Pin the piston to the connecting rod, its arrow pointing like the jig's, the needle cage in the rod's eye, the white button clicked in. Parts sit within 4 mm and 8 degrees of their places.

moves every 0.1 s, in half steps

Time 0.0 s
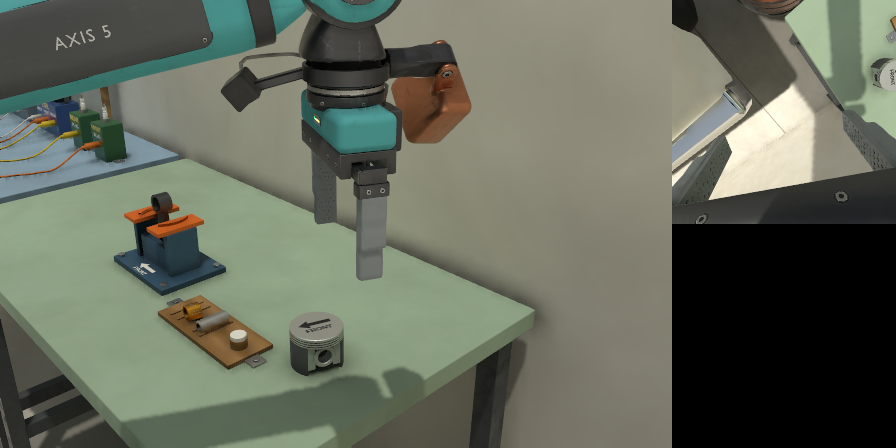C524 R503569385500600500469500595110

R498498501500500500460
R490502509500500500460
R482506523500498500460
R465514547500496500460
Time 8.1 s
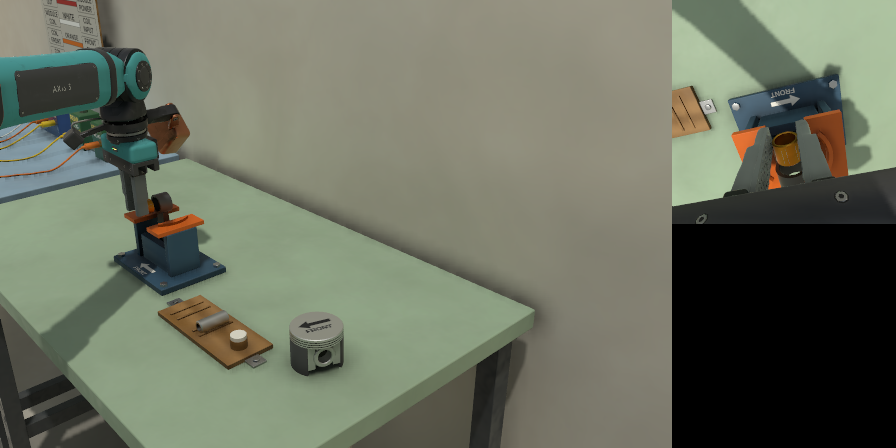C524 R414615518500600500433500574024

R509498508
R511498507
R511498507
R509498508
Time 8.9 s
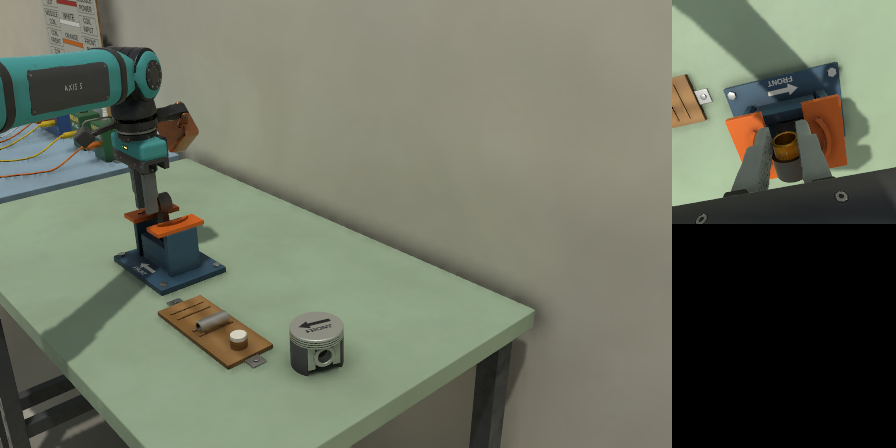C524 R418615521501600500433500574024

R508496506
hold
hold
hold
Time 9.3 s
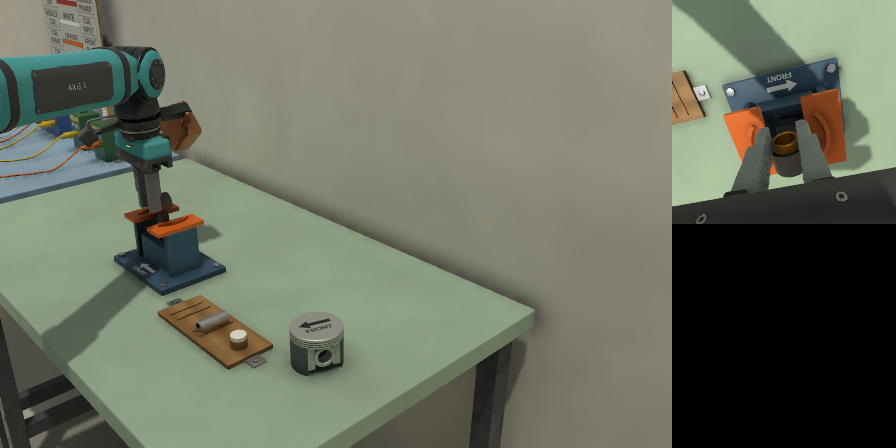C524 R419615522501600500433500574024

R499498498500500500510
R499498498500500500509
hold
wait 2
R494496494
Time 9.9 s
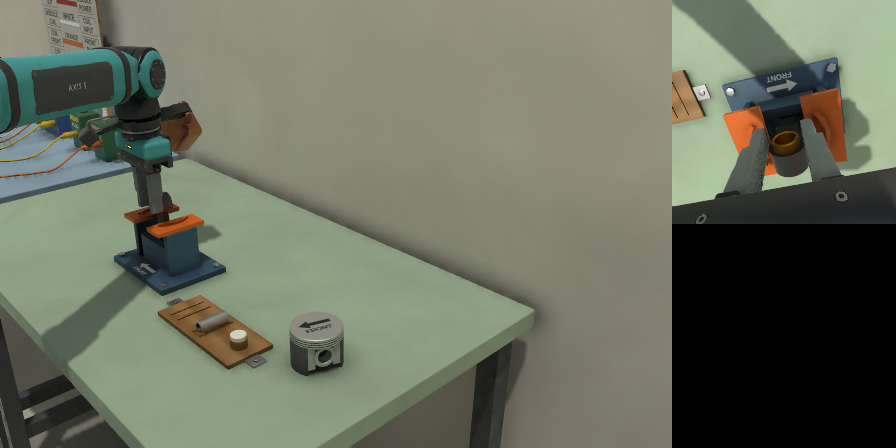C524 R419615522501600500433500574033

R488496489
R485496486
R487496487
hold
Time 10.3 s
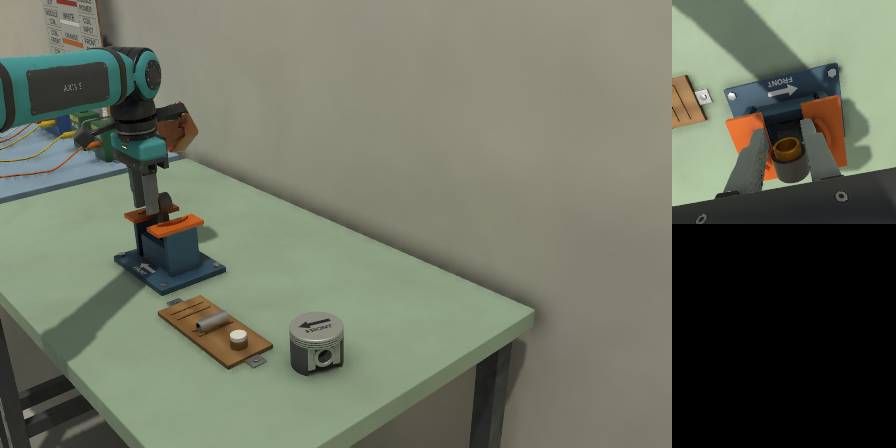C524 R417615521501600500433500574033

hold
R499498496500500500483
hold
hold
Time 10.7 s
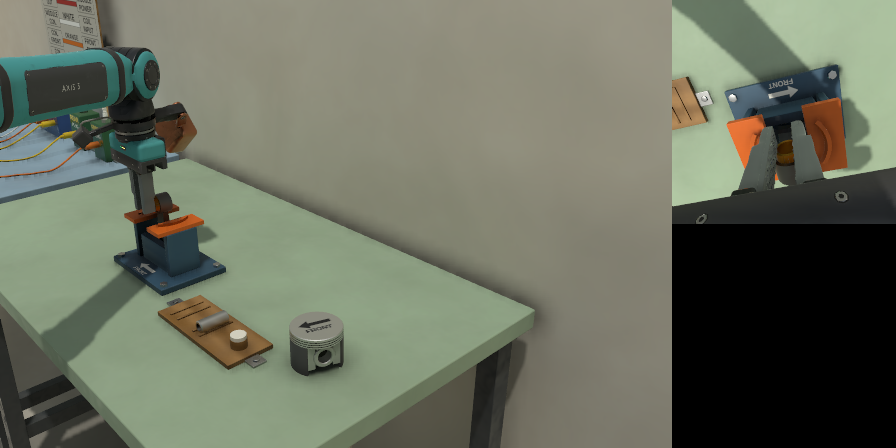C524 R417615520501600500433500574016

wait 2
R503496501
R506496504
R509496508
R511496509
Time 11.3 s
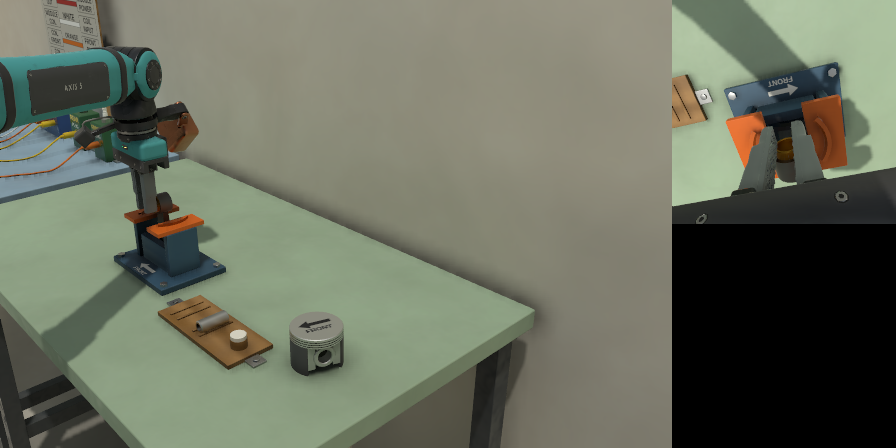C524 R418615521500600500433500574016

R509498508
hold
hold
R499496496
R491490486
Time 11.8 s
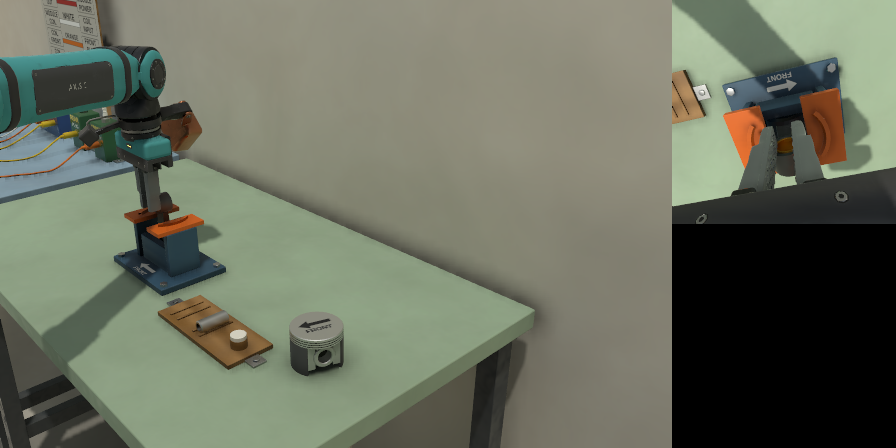C524 R419615522500600500433500574016

R487482468500498500540
R507480445500486500540
R540484424500470500540
R578494405500456500540
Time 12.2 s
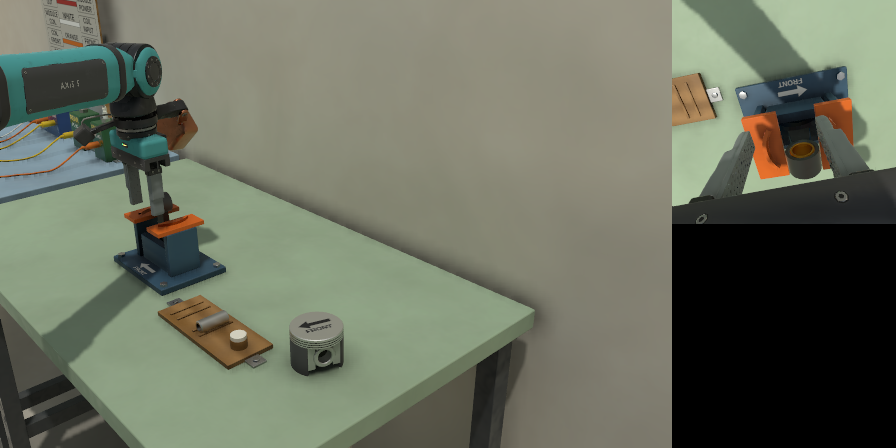C524 R420613516500600500428500570069

R606502393500446500537
R621504387500442500500
R628506384500438500500
R629506381500438500500
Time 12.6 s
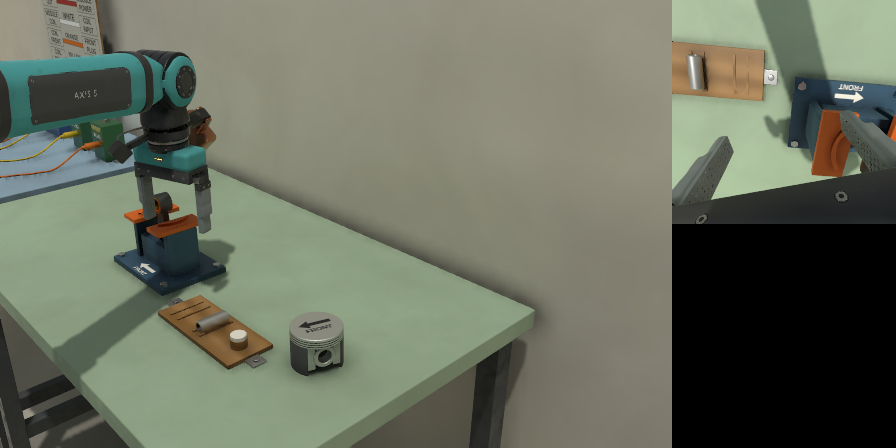C524 R437614499500600500411500545106

R631508381499438498500
R631508381499440498500
R632508383499440498500
R631506381499440498500
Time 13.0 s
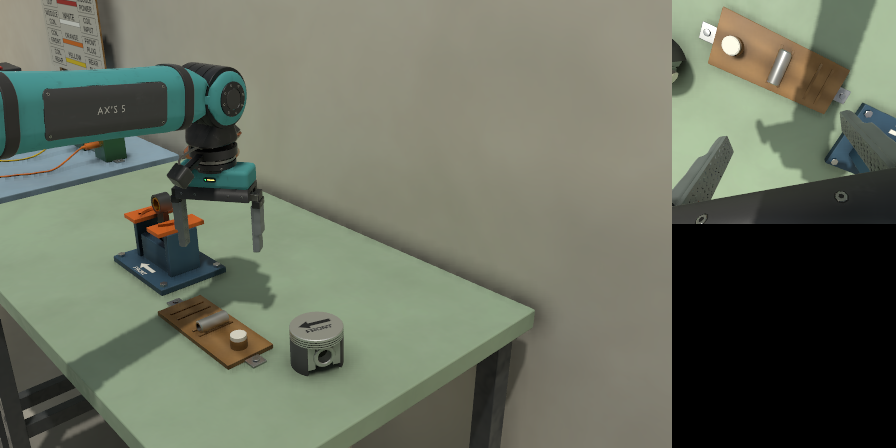C524 R458615481500600501401500513106

R631506381499438498500
R631506381499438498500
R630508383497440499500
R619514393497446499500
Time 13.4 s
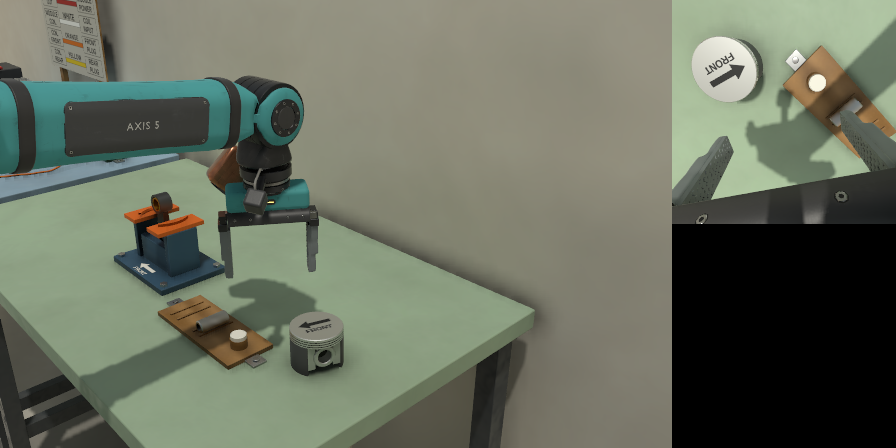C524 R479617463500600501402500479106

R602522407497456499500
R576528431499470498500
R551530451
R529524472
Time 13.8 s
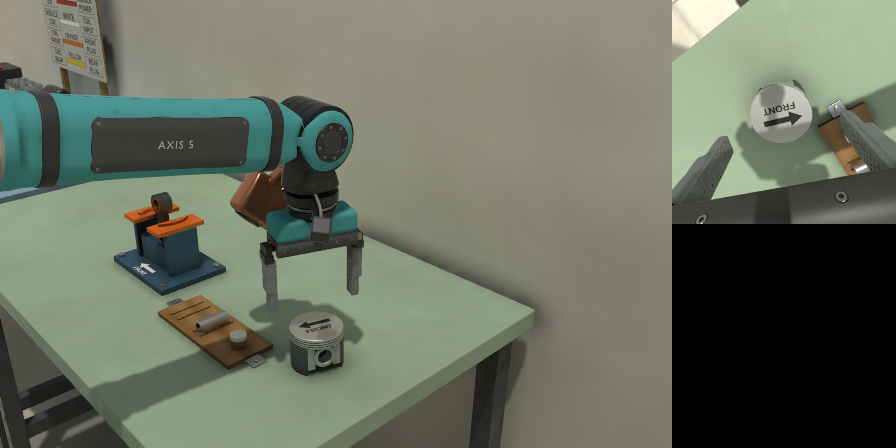C524 R493621451500600501408500460106

hold
hold
hold
hold
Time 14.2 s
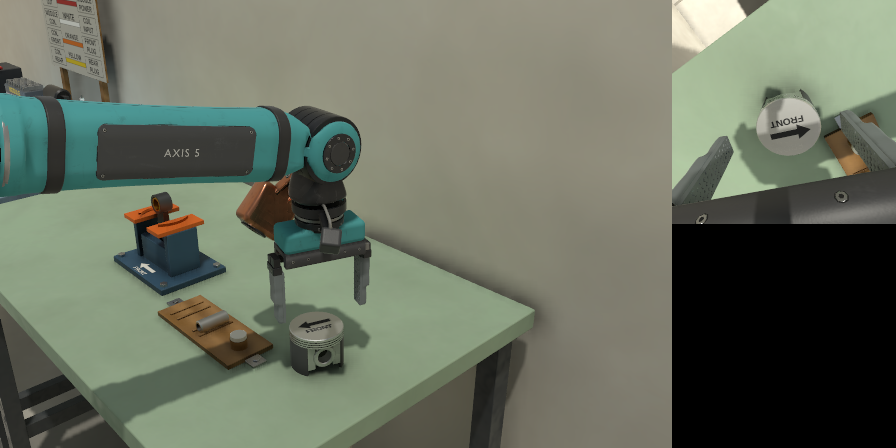C524 R495623449500600500409500459106

R494510506
R489526512
R486546515
R489560512
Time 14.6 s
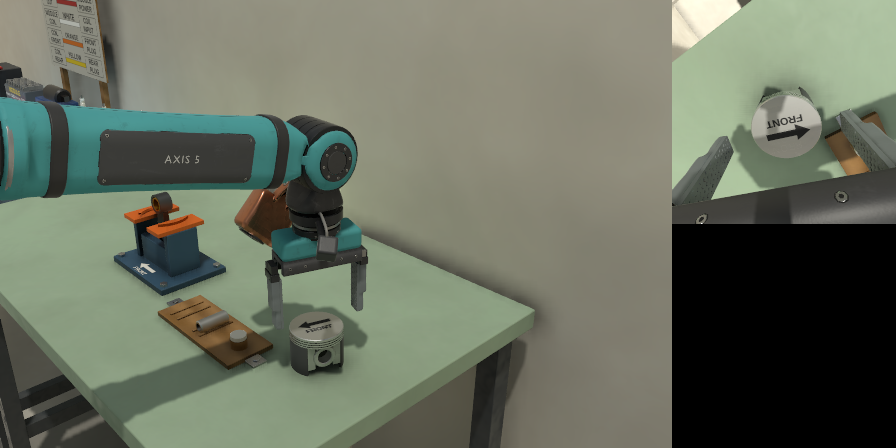C524 R493628451500600500409500460106

R492560507
R496552501
R497534499
R499518498500498500500
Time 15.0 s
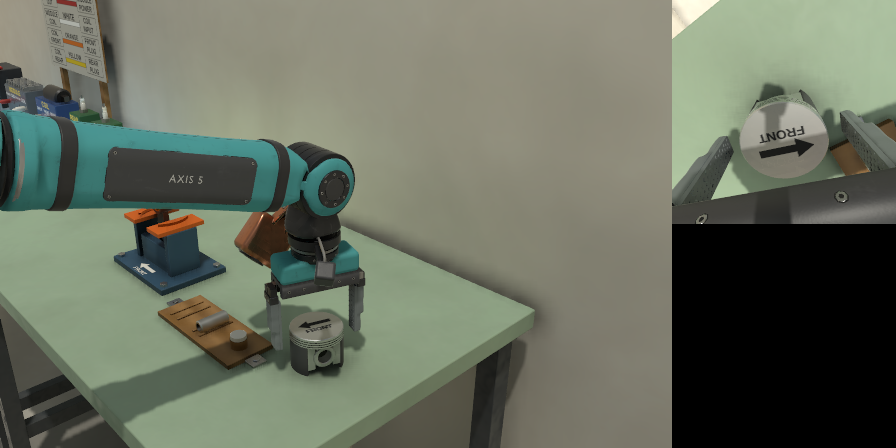C524 R493636452500600500409500460106

hold
hold
R497498499500500500500
hold
R499496498500500500460
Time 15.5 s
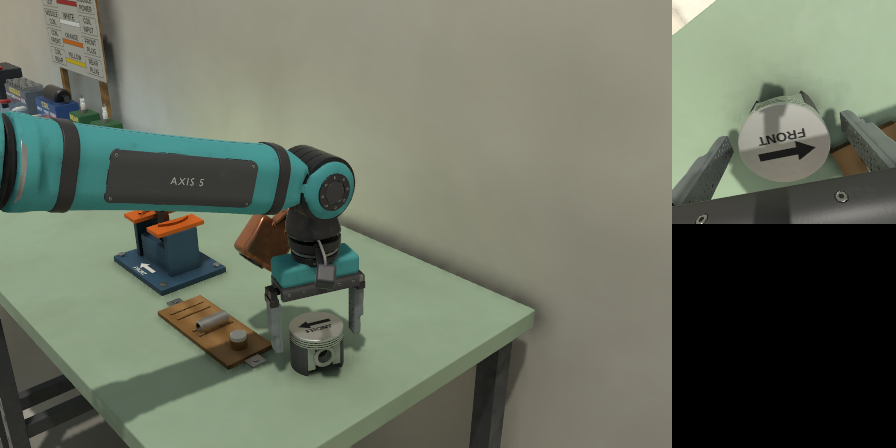C524 R493636452500600500409500459106

R499496498500500500460
R499498498500500500460
R499498498500500500460
R499494498500500500490
R499480498500500500490
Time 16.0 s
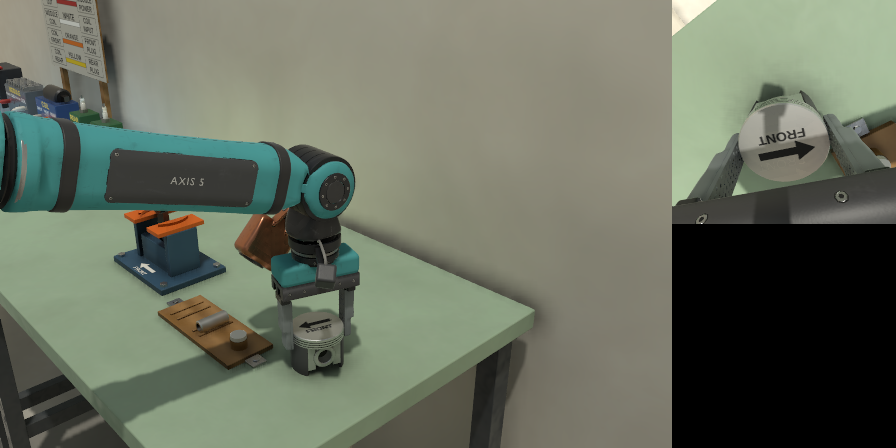C524 R493636452500600500409500459075

R497456499500500500490
R497418499
R494384502
R487356511
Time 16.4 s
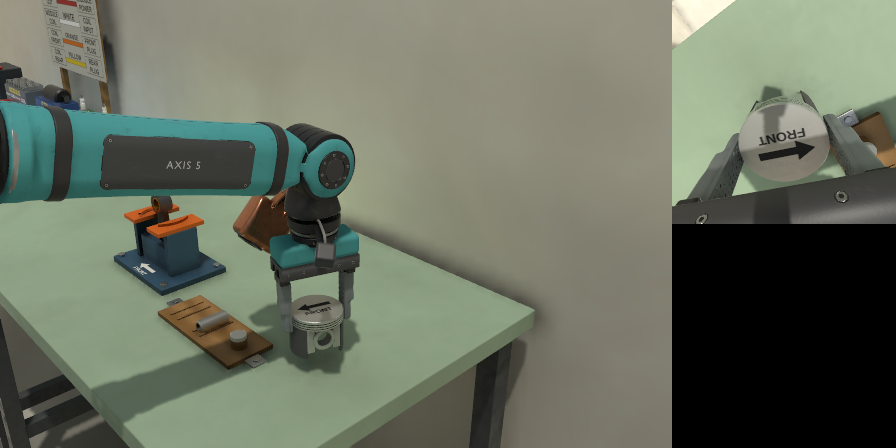C524 R493627452500600500409500459075

R476344523500502500500
R456352544500508500500
R435370564500518500500
R416402584500540500500
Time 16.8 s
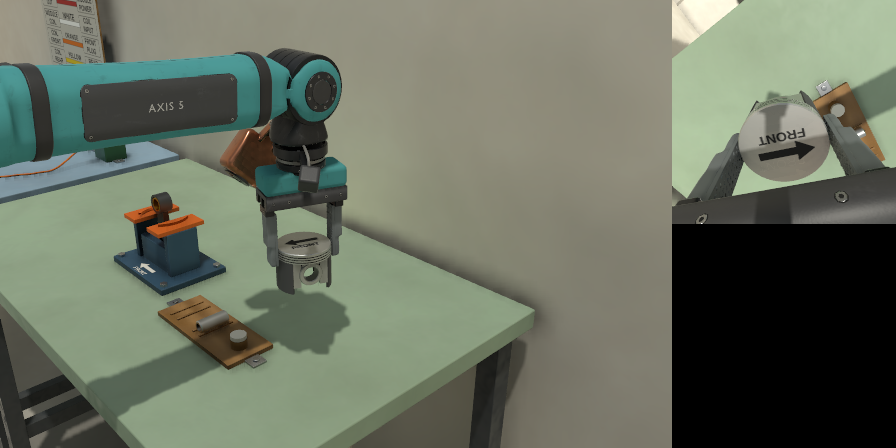C524 R487604457500600500407500462075

R404430599500560500500
R393458611502570499500
R385478618502570499500
R380490622502566499500
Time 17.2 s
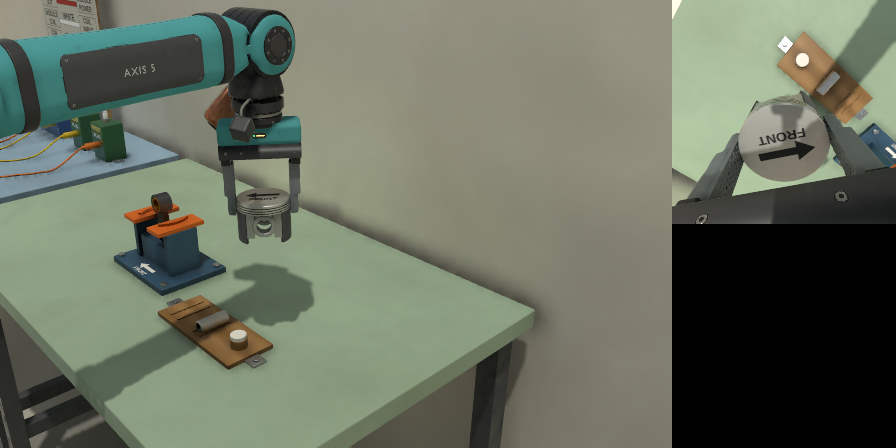C524 R472596474501600499400500495075

R379496624503562501500
R379498624503560501500
R379496624503560501500
R377498625501560502500
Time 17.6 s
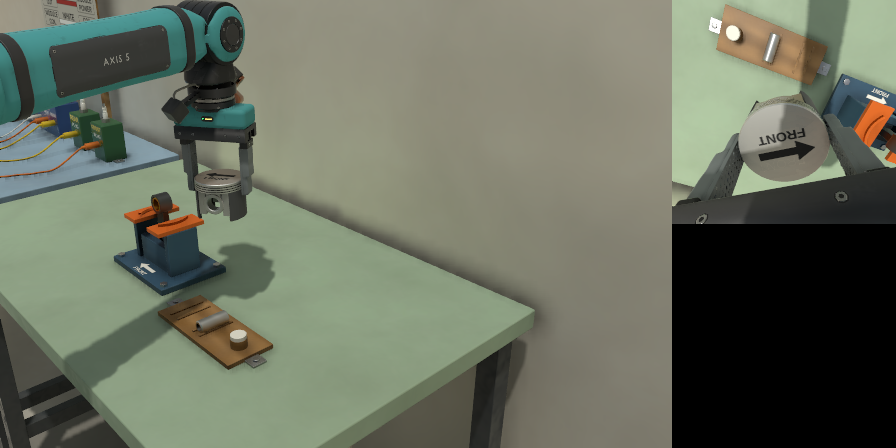C524 R453595494500600500404500528075

R377498625501562502500
R379498624500560500500
R383498619502560499500
R397502603502552499500
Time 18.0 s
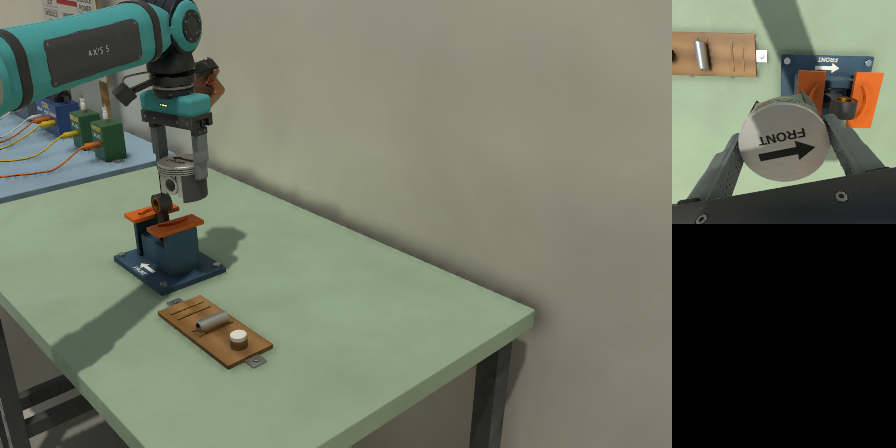C524 R435595513500600499418501558075

R416510584503546501500
R441520557503530501500
R463530535
R482524514
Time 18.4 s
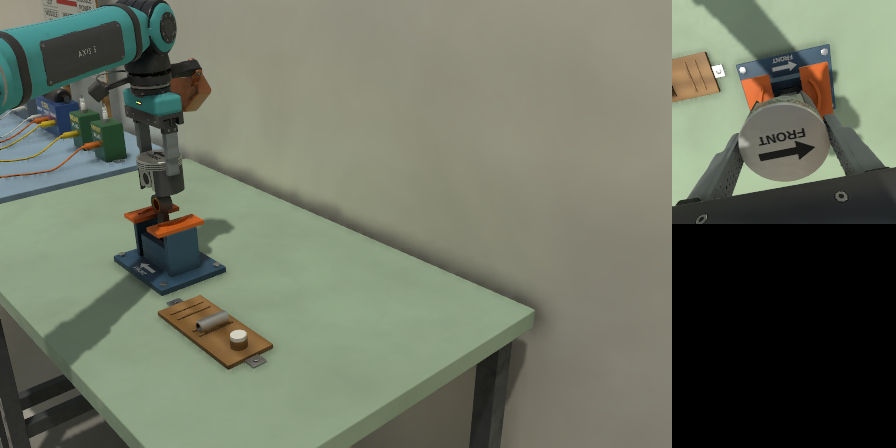C524 R424598525500600500431500573075

R491514505500502500500
hold
hold
hold
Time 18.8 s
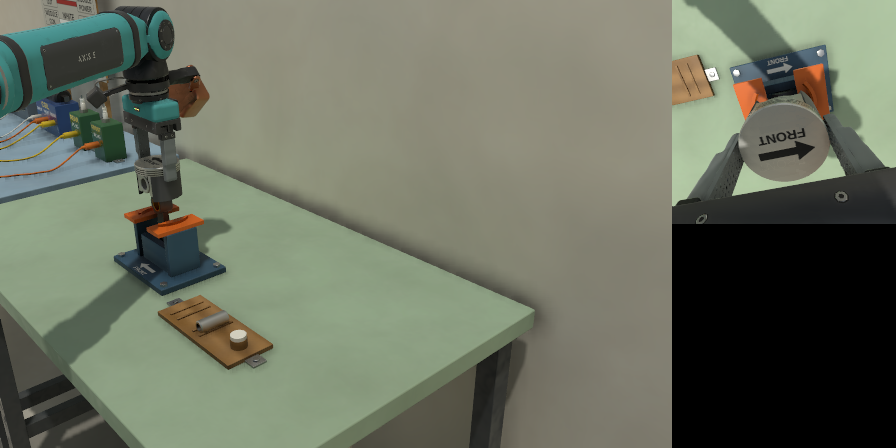C524 R423601526500600500432500573075

hold
R499498498
R499502498
R499506498
R497510499
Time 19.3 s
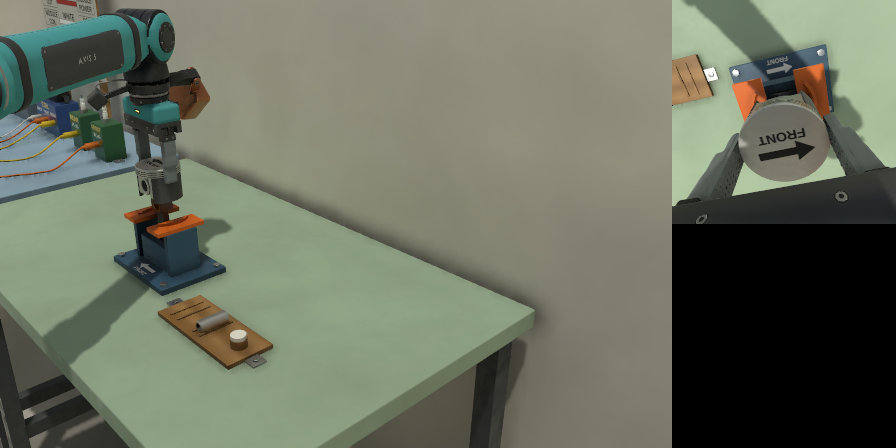C524 R423602526500600500432500573075

R497510497
R497510497
R499510496
R499510498
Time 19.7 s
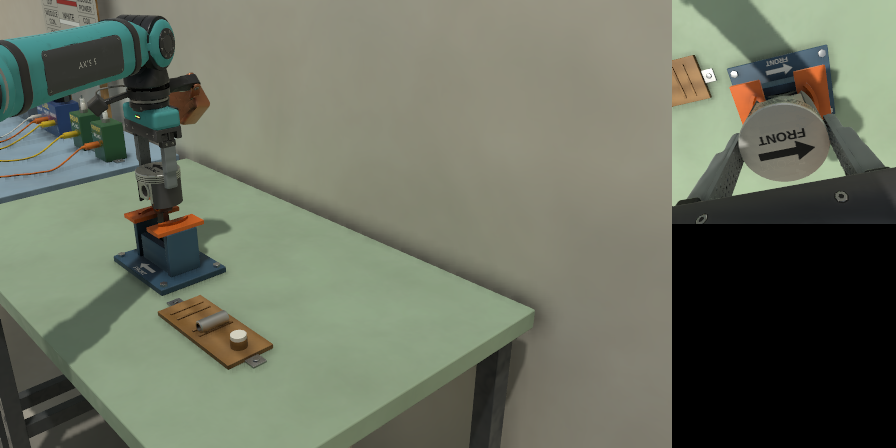C524 R422604526500600500432500573075

R499510498
R499510498
R499510496
R499510496
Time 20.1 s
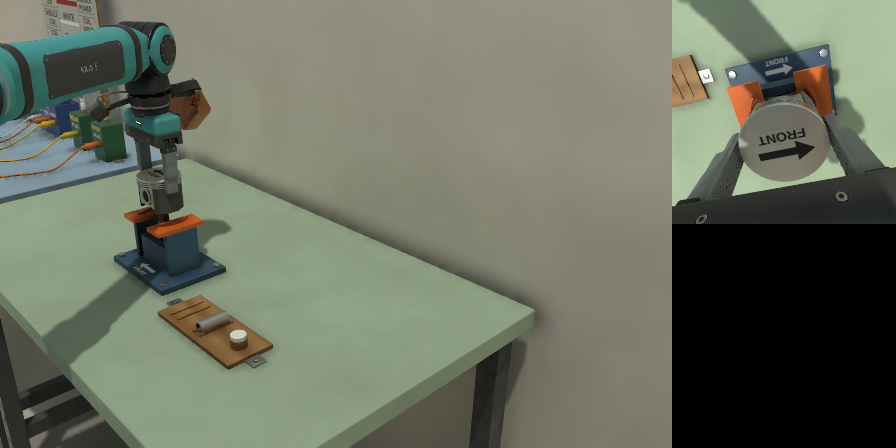C524 R423607526500600500432500573075

R499510496
R499510498
R499510498
R499512498
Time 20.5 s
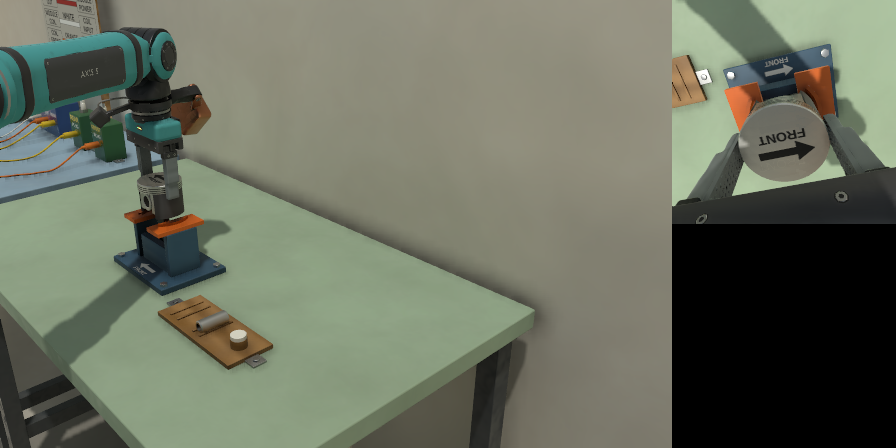C524 R423609526500600500432500573075

R499512496
R497510497
R497506497
R497502499
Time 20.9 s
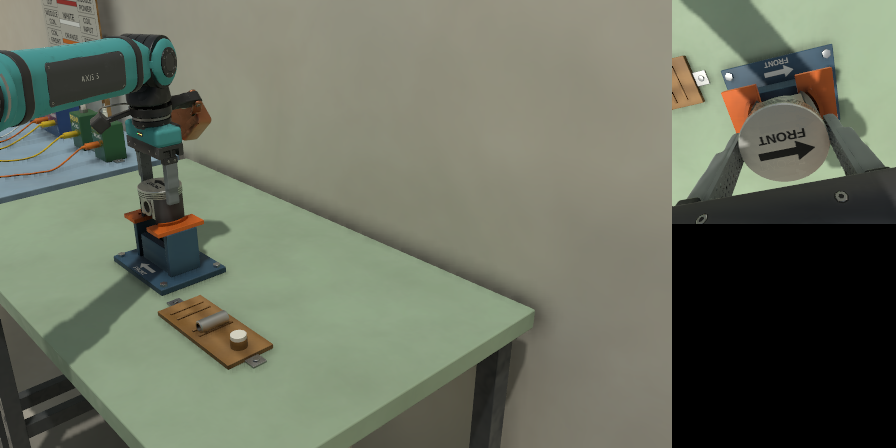C524 R422611526500600500432500573075

hold
R499498498
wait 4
R499500496
hold
hold
R499502498500502500516
hold
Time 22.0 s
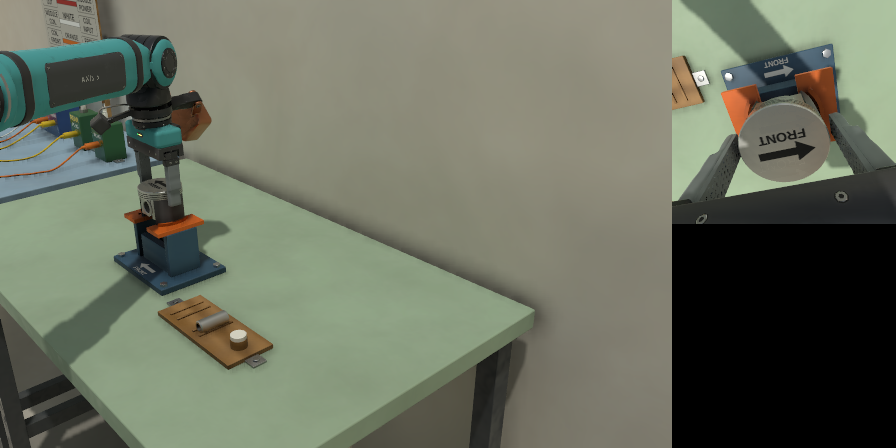C524 R423612526500600500432500574092

hold
R499498496
R499494496
R499478496
R499458496
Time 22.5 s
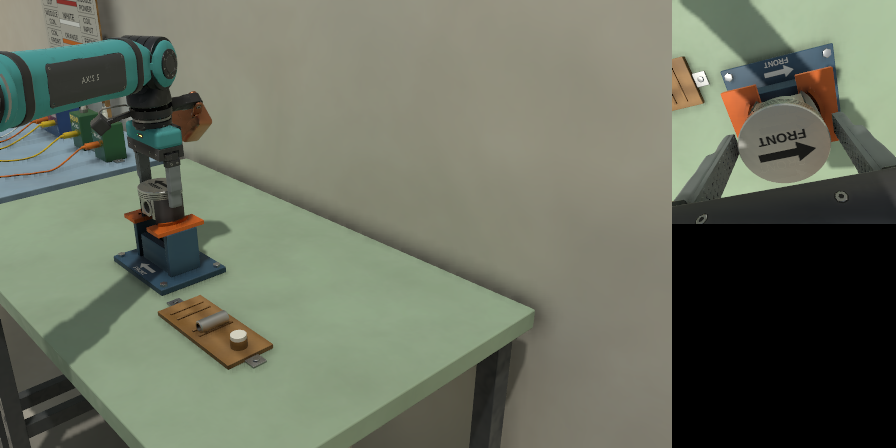C524 R423611526500600500433500574091

R503426489
R508406474
R527418434
R545448393500500500460
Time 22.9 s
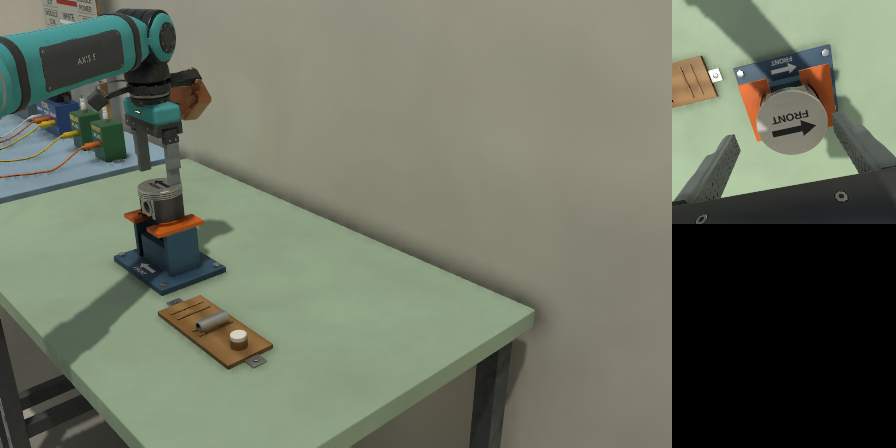C524 R424600522500600500433500574091

R557478361500500500460
R563498347500500500460
R564514344500500500468
R564528344
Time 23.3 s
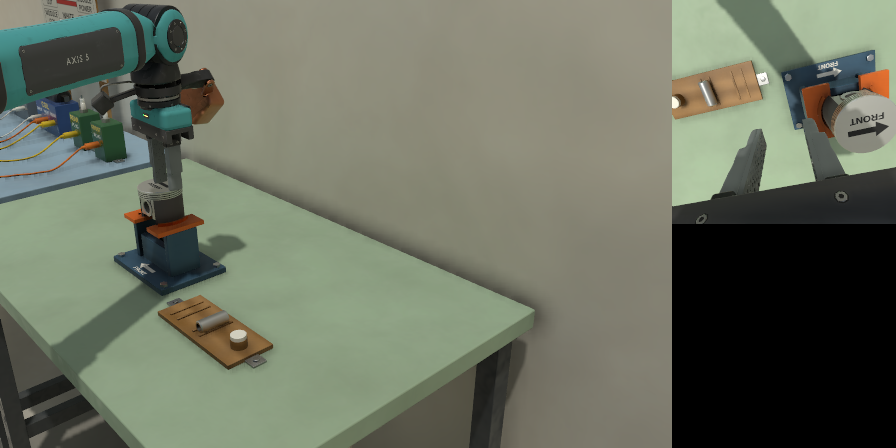C524 R434598500499600500433499574034

R563540347
R561552352
R554576369
R545604393
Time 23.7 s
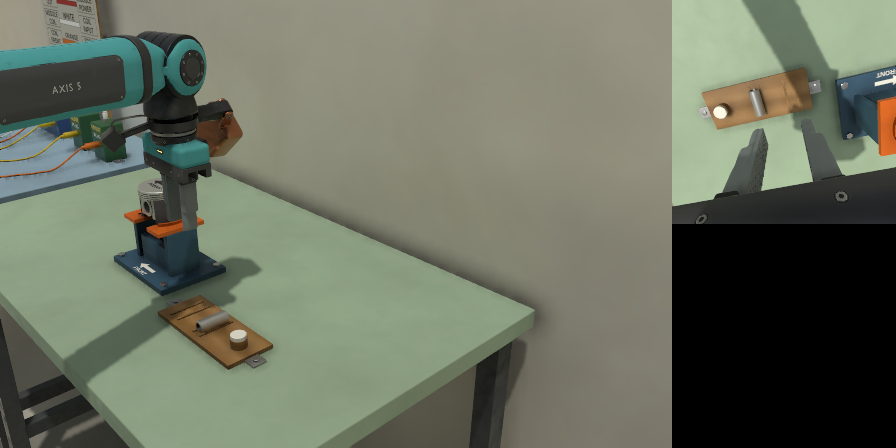C524 R444606477499600500433499574034

R531624427
R518628454
R506608475
R504580486
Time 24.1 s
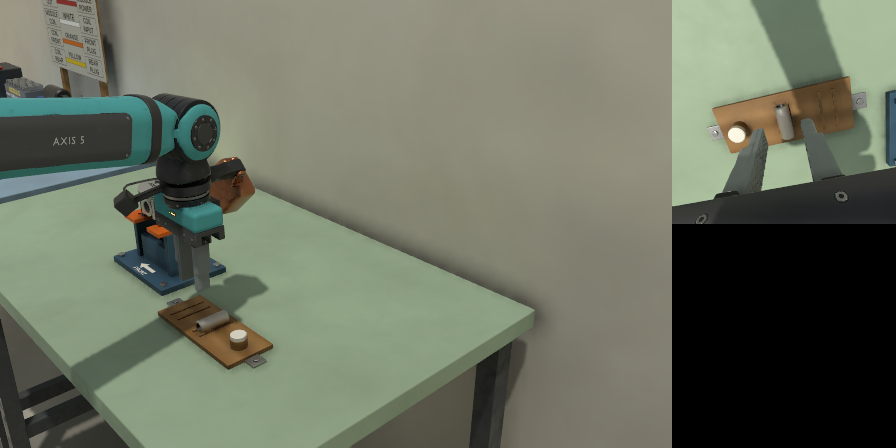C524 R448625468499600500433500574034

R499546492
hold
hold
hold
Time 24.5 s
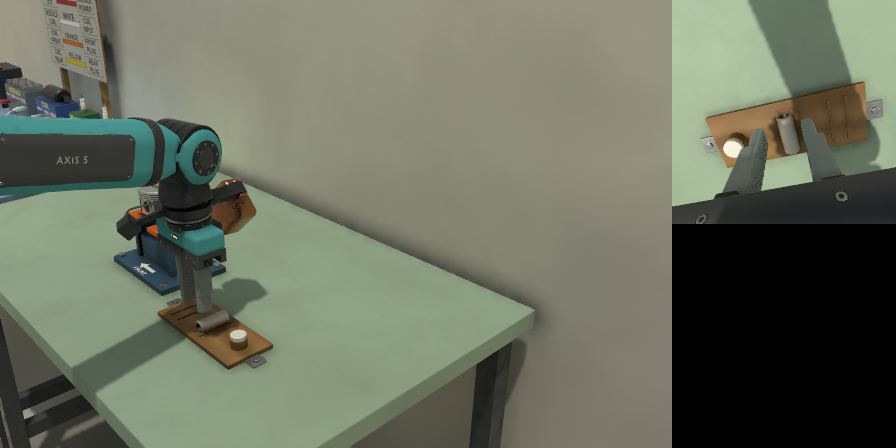C524 R448631467499600500433500574034

R499498498
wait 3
R499496498
R499494498
hold
hold
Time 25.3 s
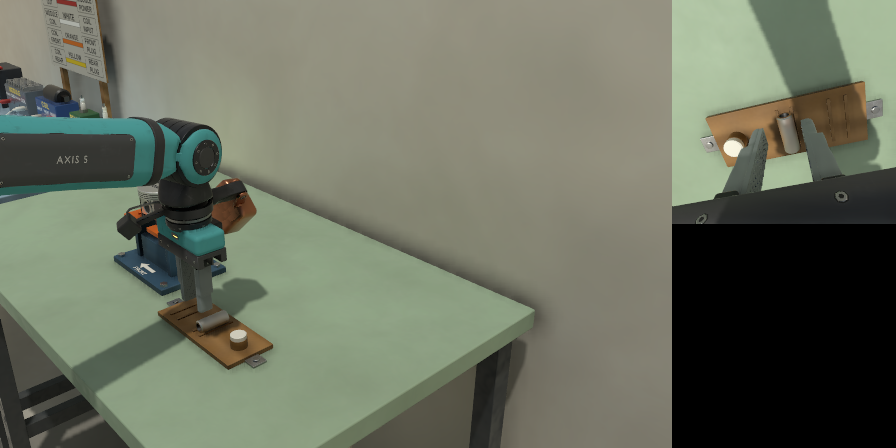C524 R448631467500600500433500574034

hold
hold
R499516498
R499536498
R499552498
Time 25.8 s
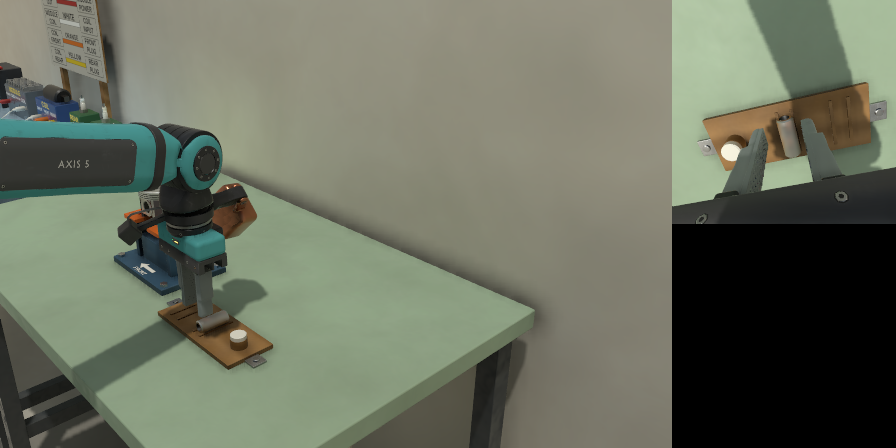C524 R448634467500600500433500574034

R499556498
R497546499
R497532499
hold
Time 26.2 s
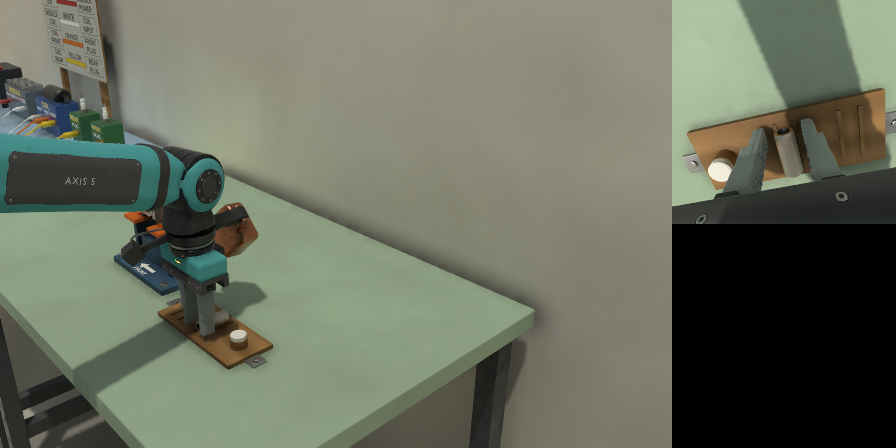C524 R448642468500600500433500574034

hold
hold
hold
R499498498500500500466
hold
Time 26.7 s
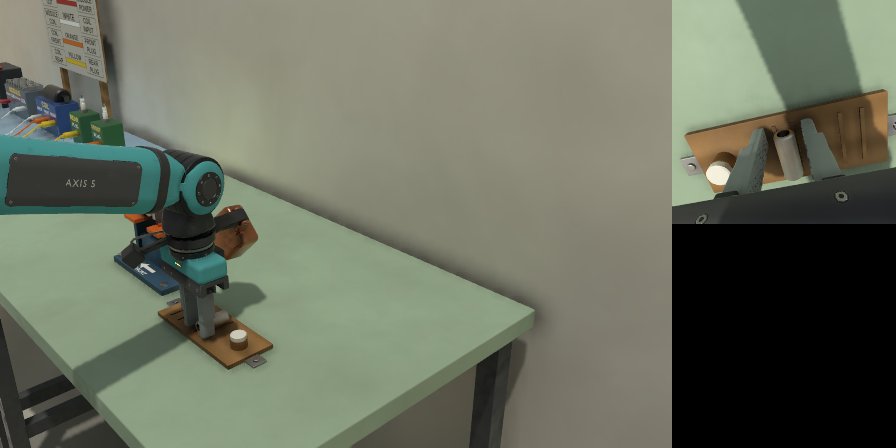C524 R448642467500600500433500574033

hold
hold
R499494496
R499480496
R499458496
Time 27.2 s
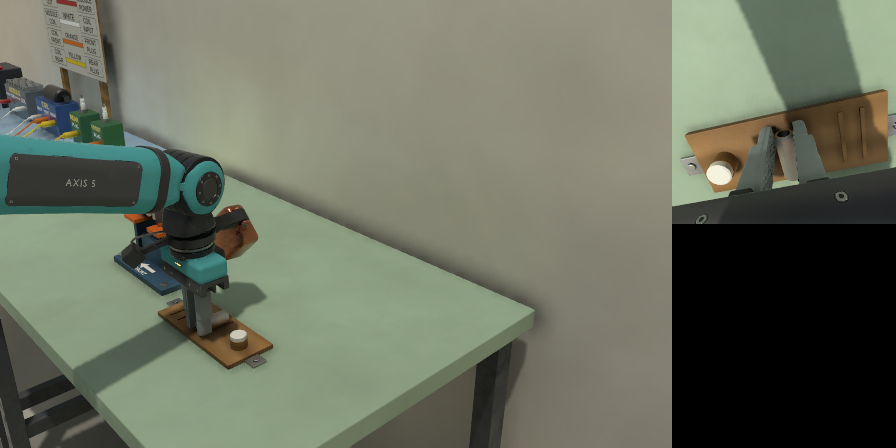C524 R448642467499600500433500574019

R495424497
R490394501
R474374517
R455370536
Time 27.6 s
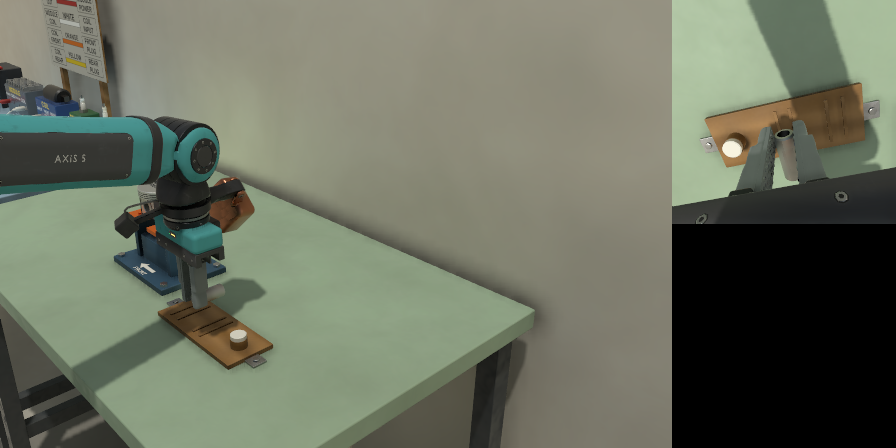C524 R447631468500600500433500574019

R426396564
R404428586
R389462604
R381484613
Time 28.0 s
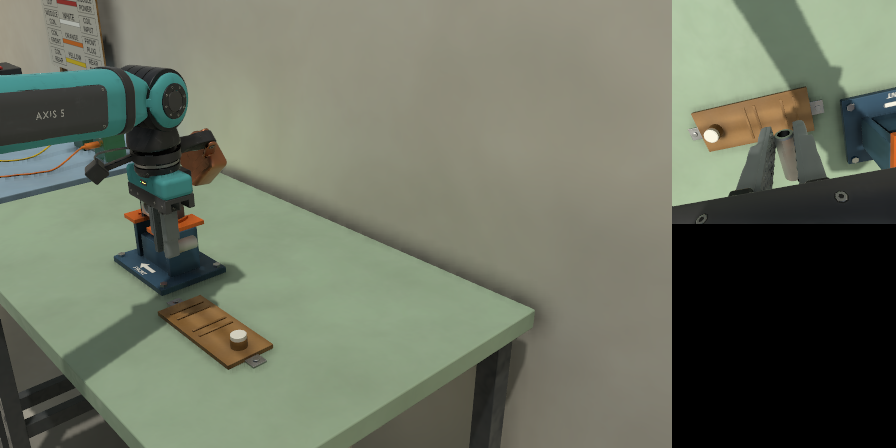C524 R434614480500600499433501574019

R378494614
R378500614
R386502609
R403502602
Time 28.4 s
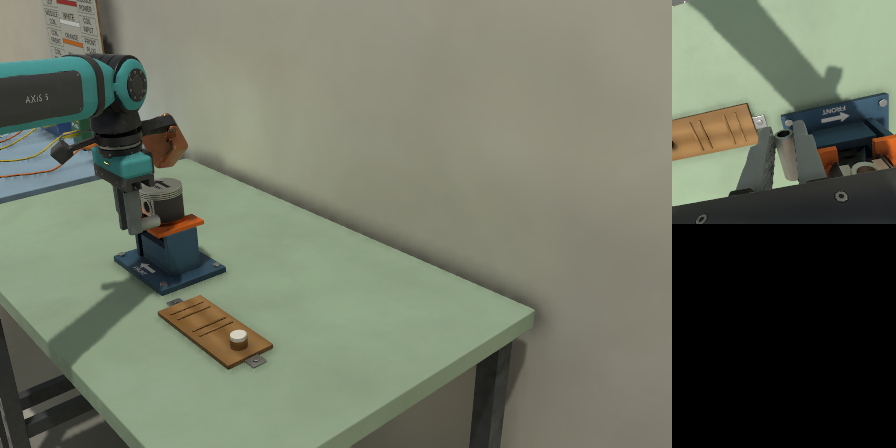C524 R416614498500600499433501574019

R431504586
R457504567
R480504540
hold
